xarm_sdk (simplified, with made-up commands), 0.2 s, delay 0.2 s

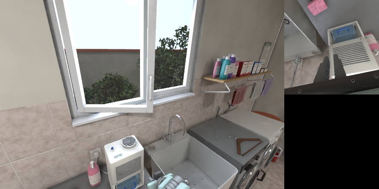R 622 -290 339, 68 -15 -72, 14 99 -7, 13. Base. Head -30 20. Camera 301 -46 934, 81 -47 -35, -50 -87 0
arm.set_servo_cartesian([622.4, -290.4, 338.9, -174.5, 43.8, 175.7])
arm.set_gripper_position(101)
base.move(0.0, 0.0, 0.0)
head.move(-29.8, 20.3)

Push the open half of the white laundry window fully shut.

arm.set_servo_cartesian([651.2, -315.0, 427.0, -173.3, 62.1, 175.3])
arm.set_gripper_position(1)
